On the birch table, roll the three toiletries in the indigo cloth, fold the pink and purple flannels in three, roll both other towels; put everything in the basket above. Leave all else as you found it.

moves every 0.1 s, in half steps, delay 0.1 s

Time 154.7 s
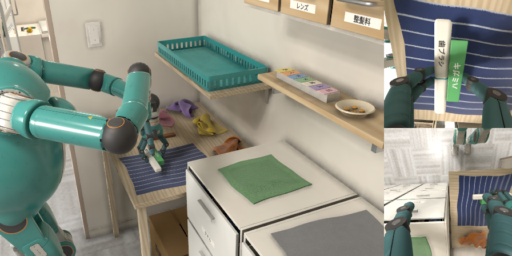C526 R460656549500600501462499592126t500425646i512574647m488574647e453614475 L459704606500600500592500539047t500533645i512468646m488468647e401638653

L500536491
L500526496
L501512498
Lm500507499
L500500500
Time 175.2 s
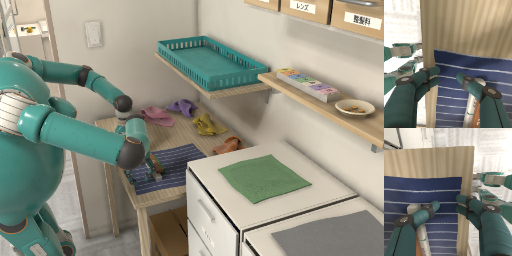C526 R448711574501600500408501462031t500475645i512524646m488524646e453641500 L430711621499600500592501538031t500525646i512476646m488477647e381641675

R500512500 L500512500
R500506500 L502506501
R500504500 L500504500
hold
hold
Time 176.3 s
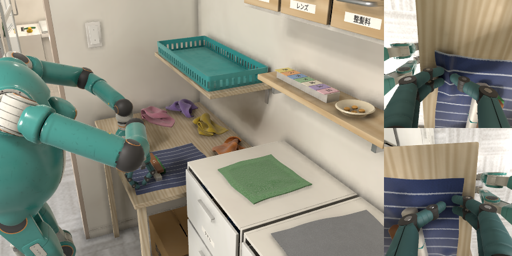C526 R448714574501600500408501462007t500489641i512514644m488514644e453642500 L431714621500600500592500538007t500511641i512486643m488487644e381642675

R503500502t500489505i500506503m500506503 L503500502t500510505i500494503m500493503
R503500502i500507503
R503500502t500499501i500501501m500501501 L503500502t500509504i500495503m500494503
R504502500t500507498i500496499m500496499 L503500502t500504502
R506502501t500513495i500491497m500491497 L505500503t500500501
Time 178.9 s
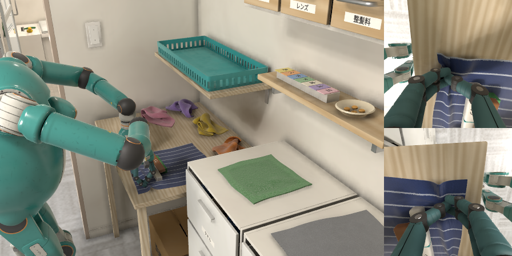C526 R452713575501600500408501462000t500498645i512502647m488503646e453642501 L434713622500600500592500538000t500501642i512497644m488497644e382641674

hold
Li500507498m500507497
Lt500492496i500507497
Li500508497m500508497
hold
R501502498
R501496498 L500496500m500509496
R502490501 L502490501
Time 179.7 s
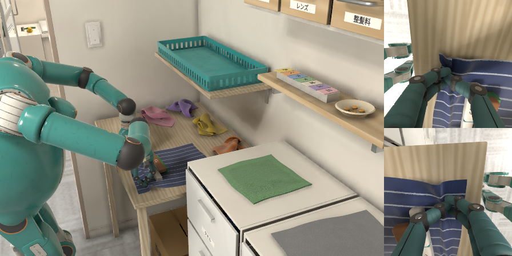C526 R452713575501600500408501462000t500498645i512502647m488502646e453642501 L434713622500600500592500538000t500500642i512497645m488498645e382641674

R502480501 L502480501t500491496i500508497
R502476501 L502476501
R502478501 L502480501
R502484501t500497501i500502500m500502501 L502486501t500491495i500508496m500509496
L502492501i500509496
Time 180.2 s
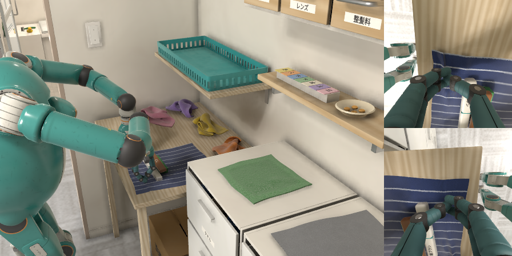C526 R452708575501600500408501462000t500498645i512502647m488503646e454639501 L434708622500600500592500538000t500499642i512498645m488498645e382639675

Rm500501500 Lt500493496i500507496m500508496
Rt500499500 Li500507497
Lt500493497
R500500500 L500500500
Rt500500499i500499500m500499500 Lt500500499i500502499m500503499
Lt500505502i500498501m500499501
Rt500501500 Lt500505501i500497501
Rt500501500i500499499 Lt500503501i500498501
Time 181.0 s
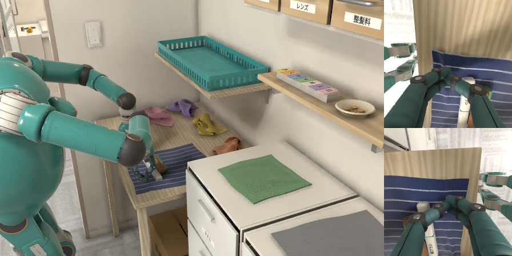C526 R452708575501600500408501462000t500495645i512503647m488503647e454639501 L434708622500600500592500538000t500501643i512497646m488497646e382638675

hold
hold
Lt500503501m500499500
hold
Li500498501
hold
Lt500503501
Li500497500m500498500
hold
Lt500504501i500497501
Lt500504501i500497501m500498501
hold
Li500497501
Lm500497501
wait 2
Lt500498499i500503499m500502499
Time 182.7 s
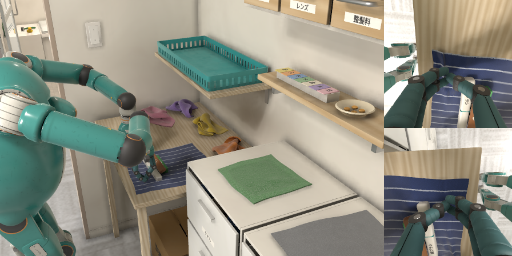C526 R452708575501600500408501462000t500496645i512504646m488504647e454639501 L434708622500600500592500538000t500505643i512494646m488494647e382638675

Lt500491496i500508497m500508497
R511502497 L507502508t500487494i500512495m500512495
R526504494 L515504518i500510495m500510495
R535508494 L521508523t500496498i500504498m500504498
R537512495 L521510523t500503502i500499501m500499501
R527516497 L514516517
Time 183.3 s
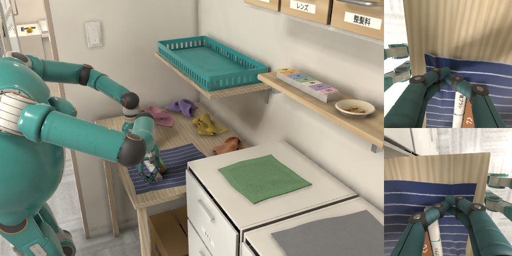C526 R459709574501600500408500462000t500496645i512504646m488504647e454638500 L438709627500600500592501538000t500503643i512496646m488496646e382638675

R511520497 L506520506t500502501i500499500
R501520498 L500522500
R498518499 L500518500
R497512501 L498512499i500501500m500501499
R496506500t500506499i500495499m500497499 L494506499t500499500i500502500m500501499
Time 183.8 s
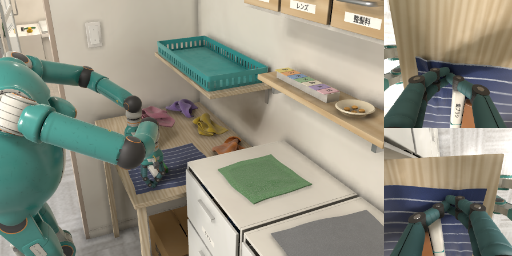C526 R460713574501600500408501462000t500496645i512504646m488503646e454640501 L439713627500600500592500538000t500505643i512495646m488496646e382640674

R490506497t500511496i500490497m500492497 L490504497t500493497i500506497m500506497
R485506494t500516492i500486494m500488494 L485504494t500487494i500510496m500510496
R481506489t500516491i500486493 L482504492t500486493i500510495m500511495
R479506488m500488494 L481502494t500487494
R481506489 L481502494
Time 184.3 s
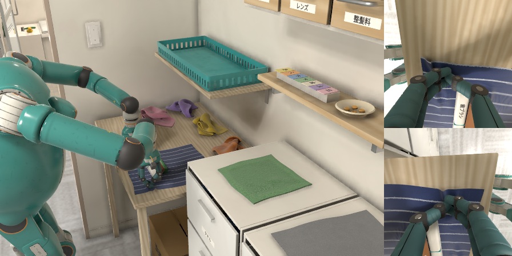C526 R457714573501600500408501462000t500498645i512501646m488502646e453641499 L435714626500600500592500538000t500502643i512498645m488498645e381641675

R482504492i500488494 L481502494
R484504491 L484502496t500488494
R488504493 L489502499
L492502498
Lt500488494
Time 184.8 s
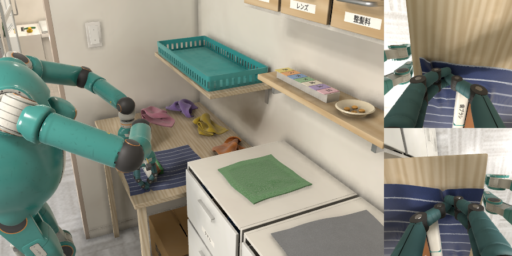C526 R454714571501600500408501462000t500498645i512501646m488502646e453641498 L432714625500600500592500538000t500502643i512498645m488498645e379641676

hold
hold
R496504495 L496502500
R493504496 L494502499
R491504495 L490502497t500488494
R488504493 L487502495
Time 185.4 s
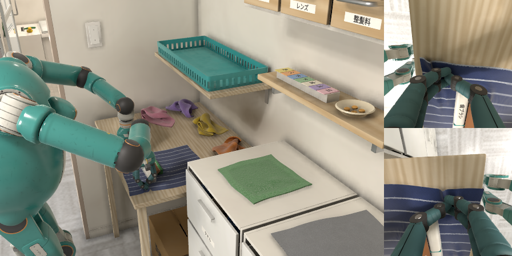C526 R453714571501600500408501462000t500498645i512501646m488502646e453641497 L431714624500600500592500538000t500502643i512497645m488498645e379641676

R486504492 L483502493
R484504491 L479502493m500510495
R482504492 L479502493
R482504492 L482502492
R482504492 L482502492
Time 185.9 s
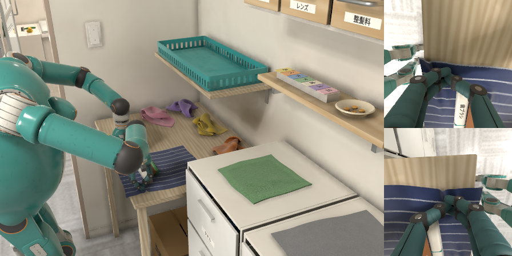C526 R449714570501600500408501462000t500498645i512501646m488502646e453642496 L427714623500600500592500538000t500502643i512497645m488498645e377642677

R483504490 L482502492
R484504491 L483502493
R488502493 L487500495
R490490492t500508495i500494496m500494496 L488488498t500494496i500505497m500505497
R492476493t500501499i500500499m500499499 L491474500t500502500i500499500m500499500
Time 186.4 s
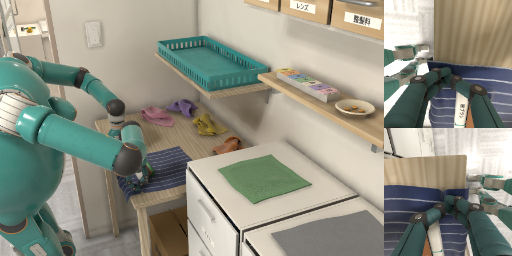C526 R445713568501600500408501462000t500498645i512501646m488502646e452642494 L422713621500600500592501538000t500501643i512497645m488497646e376642678

R496466495t500487500i500513500m500512500 L496466500t500516502i500487501m500486501
R497468496t500482501i500516501m500515501 L496470500t500517502i500486501m500485501
R499482497t500481501i500514501m500514501 L497482501
Rt500487501 L500494500
Rt500497500
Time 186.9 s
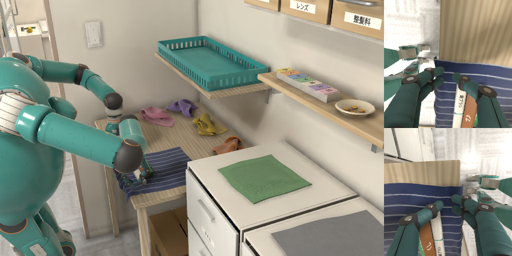C526 R445707567501600500408501462018t500480646i512516647m488516647e453639493 L421707621500600500592500538017t500518645i512484647m488483647e376639680

Rt500502500
hold
hold
hold
hold
R496500500501500494500t500498500i500502500m500502500 L497502498503500495500t500503500i500497500m500498500
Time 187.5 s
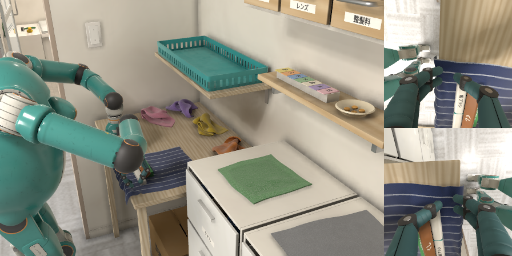C526 R445707567501600500408501462020t500481646i512518647m488518647e453639493 L421706621500600500592500538020t500519645i512482647m488482647e376639680

R494500499504500489500t500497500i500504500m500504500 L495502497505500487500t500504500i500496500m500496500
R490502497506500485500t500495500i500506500m500506500 L493502496506500485500t500505500i500495500m500495500
R486502497506500485500t500497500i500503500m500503500 L490502494506500485500
R484504496505500487500t500495500i500506500m500505500 L488502493508500486500t500505500i500495500m500495500
R482504495505500487500t500497500i500503500m500503500 L489502491508500486500
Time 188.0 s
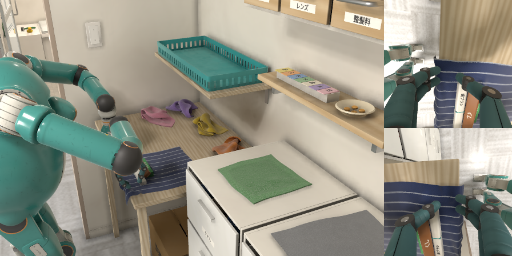C526 R442707566514599505409514462029t500476646i512523647m488523647e452640491 L419707620513599506591486538031t500524645i512477647m488477647e374640680

R481504496506500485500t500494500i500506500m500506500 L487504490505500487500t500505500i500494500m500495500
R481504496508500486500t500497500i500503500m500503500 L484504491505500487500i500496500
R480504496507500488500t500494500i500506500m500506500 L487504490506500485500t500505500i500494500m500494500
R481504496505500487500t500497500i500503500m500503500 L488506489506500485500i500497500m500496500e498510495
R483504497505500487500t500494500i500506500m500507500 L487506490506500485500t500506500i500494500m500494500e498510495
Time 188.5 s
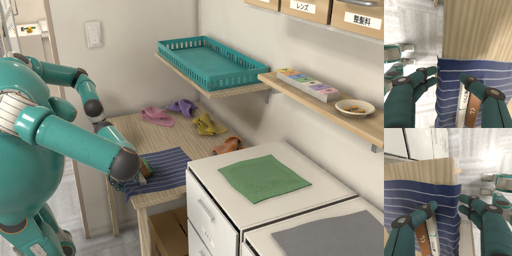C526 R437708565527596511411529464043t500469646i512530647m488529647e451644490 L416708617526596511588472537044t500531645i512470647m488470647e372644680

R486504497506500485500t500497500i500503500m500503500 L490504494506502485500t500504500i500497500m500497500e496514495
R489506496506500485500t500494500i500507500m500507500 L491506495505502487500t500506500i500494500m500494500
R494506499505500487500t500497500i500503500m500503500 L496506495505500487500t500503500i500496500m500496500
R497506501503500490500t500494500i500507500m500507500 L497506498506500490500t500506500i500494500m500494500
R497508501504500493500t500497500i500503500m500503500 L498508499504500493500t500503500i500496500
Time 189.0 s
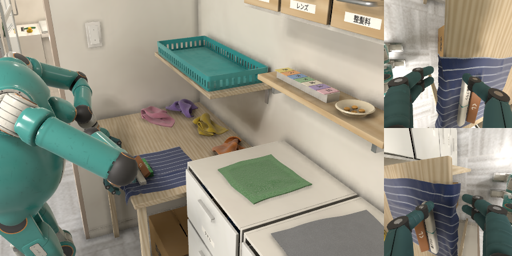C526 R435709565538591515416541466055t500463646i512535647m488536647e449648491 L414709616538591516584459534056t500537645i512464647m488464647e371648678

R498512499504500493500t500494500i500506500m500506500 L500512500504500493500t500506500i500494500m500494500
R501514498502500492500t500496500i500503500m500503500 L502514501504500493500t500503500i500496500m500496500
R503514499501500494500t500494500i500506500m500506500 L502516501501500494500t500506500i500494500m500495500
R503516502503498495500t500497500i500504500m500503500 L502518501501500494500t500504500i500496500
R503518502504498493500t500494500i500506500m500506500 L503518502504500493500t500506500i500495500m500495500
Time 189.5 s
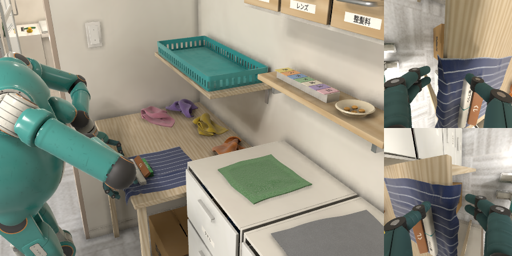C526 R435712565543588518418547466067t500457646i512541647m488542647e447651491 L415713616544588518582453533069t500543645i512458647m488458647e370650677

R502518501502500492500t500496500 L504516500504500493500e503504495
R503518502503500495500t500494500i500506500m500506500 L503516499501500494500t500505500i500495500m500495500e528480495
R505516503503500495500 L504516500501500494500m500496500e551454494
R506516501501500494500t500495500i500505500m500505500 L506514501503500495500t500505500i500495500m500495500e565444486
R506510501502500492500t500496500m500504500 L506510501504500493500e570440477
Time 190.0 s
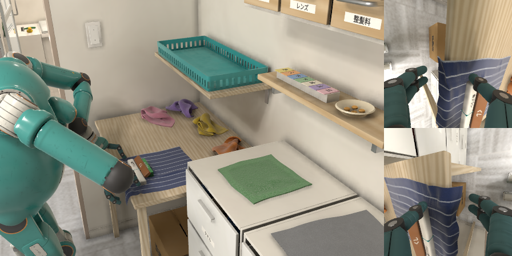C526 R437717566549585520422553467082t500450646i512549647m488549647e445654490 L416717616550584520578446532082t500550645i512451647m488451647e379644675

R504508500504500493500t500495500i500505500m500505500 L505510503503500495500t500505500i500495500m500495500e566444472
R508506502503500495500i500504499 L507504504501500494500e557448472
R513504505502500497500 L512502507e533466482
R517500507 L517500510e511482497
R522498510 L520500509e503488502
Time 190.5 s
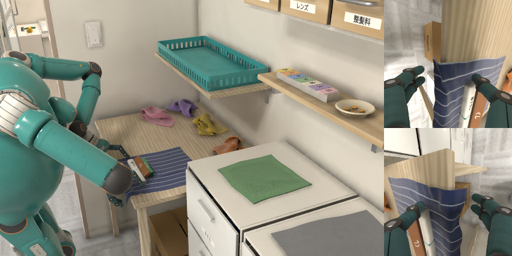C526 R439719567553582522424557469091t500445646i512554647m488553647e445655490 L419719618553582521576442531091t500555645i512447647m488447647e390633670

R524500511 L525500509
R521500507 L523500508
R515500506 L515500506
hold
L502500501
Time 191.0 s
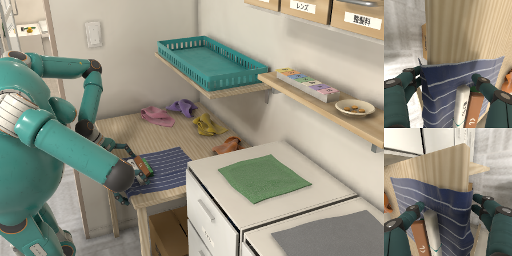C526 R444719569553582522424557469091t500445646i512554646m488553647e446653491 L424719620553582521576443531091t500555645i512447647m488447647e391631670

hold
hold
R500494500499500502500t500501499i500499500m500499499 L499494502t500499500i500501500m500501500
R500488500t500502499i500497500m500498499 L497488501501498503500t500498500i500502500m500502500
R500482500499500502500t500506500i500496500m500498500 L498480499500498504500t500493500
R498478499498500503500t500503500m500498500 L499476497t500497500i500502500
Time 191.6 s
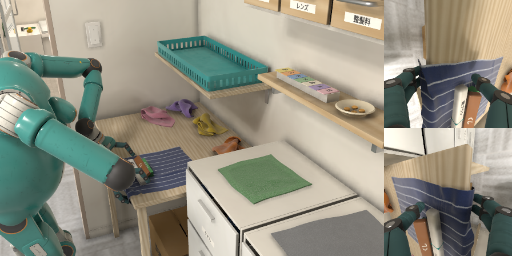C526 R444716569552583521424556468087t500447645i512552646m488552646e447652491 L424716620551583522577444532088t500553645i512448647m488448647e391629671

R498476499t500504501i500496501m500496501 L498476499499500502500t500497500
R498478499499502502500t500501500i500496500m500497500 L498478499498500503500t500494500i500506500m500505500
R498482499498502503500t500499500i500498500m500498500 L500482500498500503500m500505500
R500486500497500505500t500505500i500494500m500495500 L498486499497500505500t500493500i500506500m500506500e503478502
R498488499499500506500t500503500i500496500 L498488499499500506500t500498500i500503500m500503500
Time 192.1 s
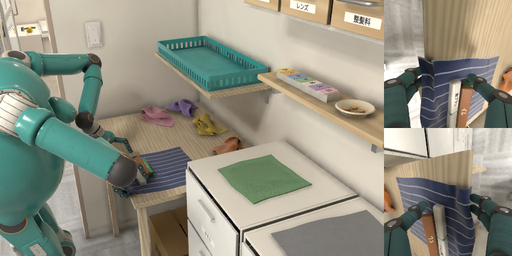C526 R443711568549585520422553468081t500450646i512548647m488548647e449648491 L423711619549585520578447533076t500545645i512452647m488452647e391624672

R498490499499500506500i500495500m500495500 L498490499499500506500t500499500i500503500m500503500
R498490499497500505500t500502500i500495500m500495500 L498490499497500505500t500499500i500503500m500503500
R496492500497500505500t500502500i500495500m500495500 L496492500497500505500t500497500i500504500m500504500
R496494500497500505500i500495500m500495500 L496494500497500505500t500493500i500506500m500506500
R498496499498500503500t500507500i500495500m500495500 L498496499498500503500t500496500
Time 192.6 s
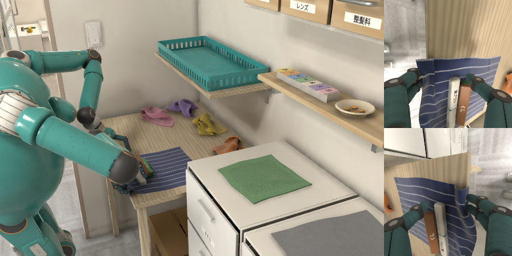C526 R443708568545588518419548467070t500454646i512542647m488542647e450646491 L422708619544588518581452534068t500541646i512457647m488456647e391620673

R498498499500500504500t500504500i500495500m500495500 L499498497500500504500t500496500i500505500m500504500
R497502498499500506500t500508500i500495500m500495500 L499502497500500504500t500495500i500505500m500505500
R497504498t500505500i500495500m500495500 L498504499497500505500i500505500m500505500
R498504499498500503500t500505500i500495500m500495500 Lt500495500i500505500m500505500
R498504499497500505500t500505500i500495500m500495500 L497502501498500503500t500495500i500505500m500505500
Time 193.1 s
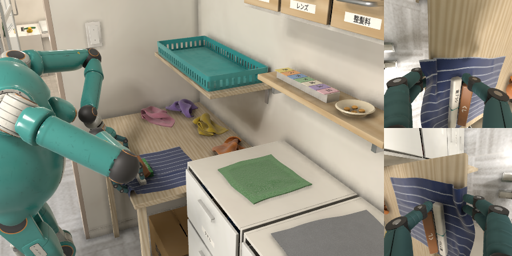C526 R442709568541590517417544466055t500463646i512535647m488535647e450646491 L422709619541590517583456534054t500535646i512464647m488463647e391620674

R500502500t500505500i500495500m500495500 L498502499498500503500i500505500m500505500
R502500501499500502500t500505500 Li500505500m500506500
R500500500t500505499i500496499m500496499 Lt500495499i500504499m500504499
Rt500502500i500499500m500499500 Lt500499500i500502500
Lt500501500
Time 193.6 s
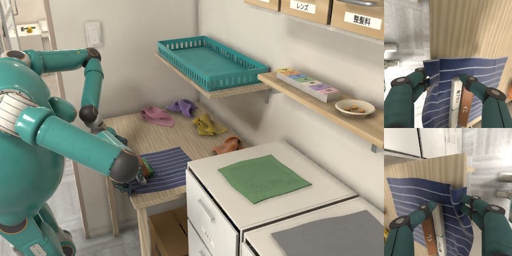C526 R442709568539591516416542466044t500469646i512530647m488530647e450645491 L421709619539590516583457535044t500531645i512470647m488470646e390619674

R500500500
hold
Rm500499500 L500500500499500502500t500498500i500502500m500502500
R500500500498500503500t500505499i500496499m500496499 Lt500495499i500504499
R500502500497500510500t500504500i500497500m500496500 L499502502500500504500t500497500i500504500m500503500
R502504501496500511500t500504499m500497499 L497502501t500497499i500503499
R502504501496500511500t500508498i500494499m500494499 L498502499498500503500t500493499i500506499m500506499
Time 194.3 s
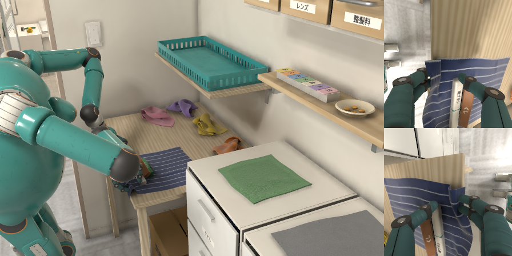C526 R442710568534593514414537465037t500473645i512527646m488527646e451644491 L421709619537591516584459535038t500528645i512474646m488472646e390619674

R500504500496500511500t500501500i500499500m500499500 L497504498498500503500t500497500i500503500m500504500
R500506500496500511500t500504499i500496499m500497499 L496504500498500503500t500498500m500502500
R500506500496500511500t500500502i500498501m500499501 L497504498498500503500t500500501i500501501m500501501
R501506498496500511500t500501500i500498500m500499500 L497502498498500503500t500499500i500501500
R501506498497500510500t500506498i500495499m500495499 L497502498498500503500t500494499i500505499m500505499
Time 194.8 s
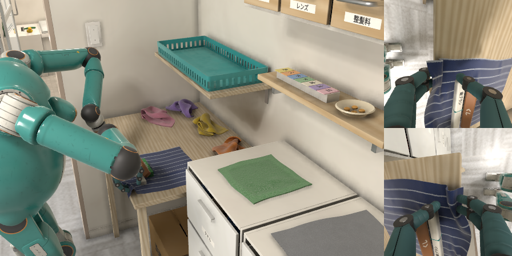C526 R441711567524597510411526463030t500477645i512523646m488524646e451643491 L420710618534593514586463536030t500524645i512477647m488476647e390619674

R500504500497500510500t500504500i500496500m500496500 L497502498498500503500t500496500i500505500m500505500
R500502500496500507500 L497502498t500497501m500505500
R498502499497500505500t500501502i500497501m500498501 L497502498501500503500t500498501i500504501m500504501
R497502498497500505500t500502501i500496501m500497501 L497502498t500497500i500504500m500504500
R498502499498500503500t500504500i500496500m500496500 L498502499499500502500i500502499m500502499
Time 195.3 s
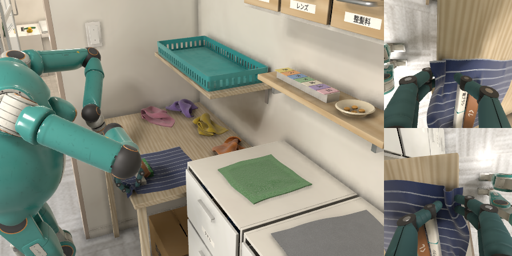C526 R441712567517598507409518463021t500481645i512519647m488520646e452643492 L419711618532594514587465536019t500519645i512483647m488482647e390619674

R498502499498500503500t500504500i500495500m500495500 L496502500498500503500t500492497i500506498m500506498
R496502500498500503500t500502499i500498499m500498499 L496502500t500496500i500504500m500505500
R496502500498500503500t500507497i500494498m500495498 L497502498499500502500t500497501m500503501
R497502498497500505500t500504500i500495500m500496500 L497502498t500499502i500502501m500502501
R497500498499500506500i500497501 L497502498499500502500i500501500e502494497
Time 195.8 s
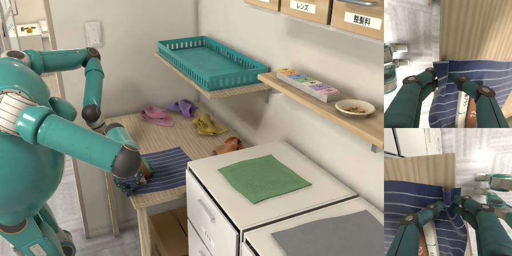C526 R440713567513599505408514462008t500488644i512512646m488514645e452643492 L418711618530595513587468536009t500514645i512488646m488487647e390619674

R498500499500500504500t500501502i500497501 Lt500496499i500503499m500504499
R498500499498500503500t500503501i500496501m500496501 L500500500499500502500t500497500i500503500m500503500
R498502499498500503500t500504500i500495500m500496500 L498502499498500503500t500495500i500504500m500504500
Rt500505500i500495500m500495500 Lm500504501
Rt500505500i500494500m500494500 Lt500495500i500504500m500504500
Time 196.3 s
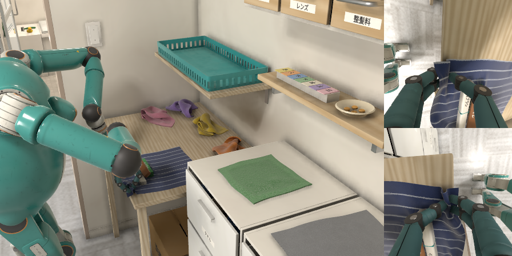C526 R439713567510599504408511462000t500491645i512507647m488509647e452642492 L418712617528595512588470537000t500509646i512491646m488491647e390618674

Rt500505500i500494500 Lt500495500i500504500m500505500
Rt500505500i500494500m500495500 Lt500495500i500504500m500506500
Rt500506499m500494499 Lt500495500i500505500
Rt500506497i500493497m500495498 Lm500506500
Rt500513493i500488494m500490495 Lt500498499i500506500m500506499
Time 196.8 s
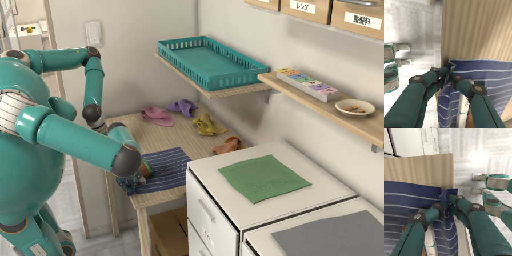C526 R439713567510599504408511462000t500493647i512504648m488505647e452642492 L418711617528595512588470537000t500506647i512494648m488495649e390618674

Rt500519490i500483492m500485493 Lt500491496i500506497m500508496
Rt500520490i500483492m500485493 Lt500484493i500511495m500513494
Lt500478489i500514492m500516492
Lt500480489
hold
hold
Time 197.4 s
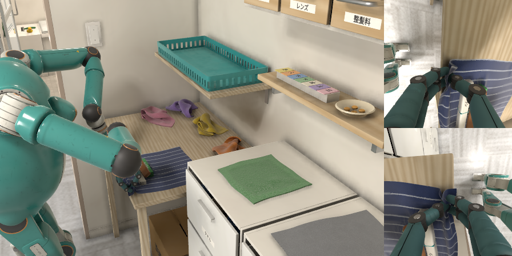C526 R440713567510599504408511462000t500494646i512504648m488505647e452642492 L418711617528595512588470537000t500504646i512495647m488497648e390618674

R500496500 L501496503498500508500
R502490501 L503492502494500515500
R503482502 L507486504493500517500
R502478501 L508482502493500517500
R504476500 L508480502493500517500
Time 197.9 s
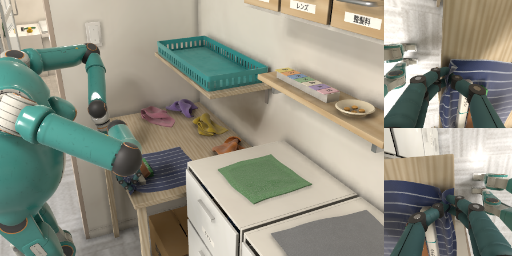C526 R440709567510599504408511462000t500494646i512504648m488505647e452640493 L418709618516598507591482538000t500504646i512495647m488497647e390613675

R504478500499500502500 L510482503493500517500e503470499
R508482502496500507500 L510484506493500517500
R513484505494500515500 L513484505493500517500
R517486507493500517500 L517486507493500517500
R518486508493500517500 L518486508493500517500
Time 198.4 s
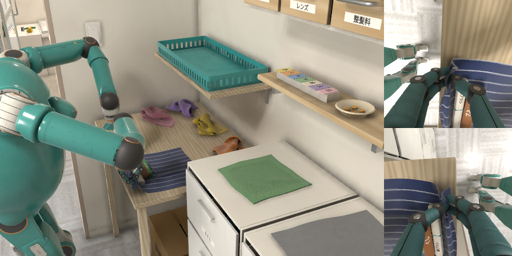C526 R442704568503600501408503462000t500494646i512504648m488505647e454637493 L421705619502600501592498538000t500504646i512495647m488497647e390608675

R520488509493500517500 L518490508493500517500
R521492507493500517500 L520492509493500517500
R521496507493500517500 L520496509493500517500
R522496510494500515500 L521498507494500515500e513504489
R522498510494500515500 L523498508494500515500
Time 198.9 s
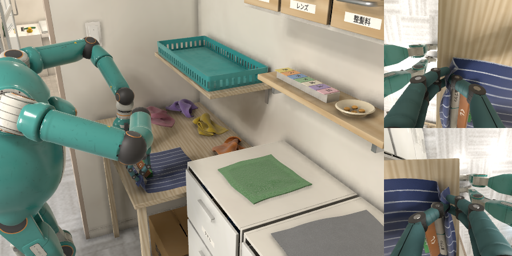C526 R448702570485599494409484462000t500494646i512504648m488505647e455635499 L427702621485599494591516538000t500504646i512495647m488497647e392608673

R523500508494500515500 L524498511494500515500
R522498510495500513500 L522500510494500515500
R522500510495500513500 L520502509494500515500
R520504509495500513500 L521504507495500513500
R519506506495500513500 L520506509496500511500
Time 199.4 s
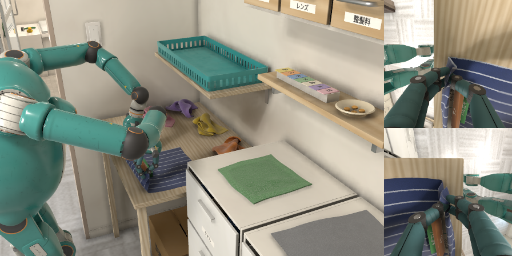C526 R453702572472595488412469464000t500494646i512504648m488505647e456635506 L433702623471595488588531537000t500504646i512495647m488497647e396613669

R518508508496500511500 L520510509496500511500
R517510507495500509500 L520512509494500510500
R513510505495500509500 L517510507494500510500
R510508503497500510500 L511508504497500510500
L506504501499500506500
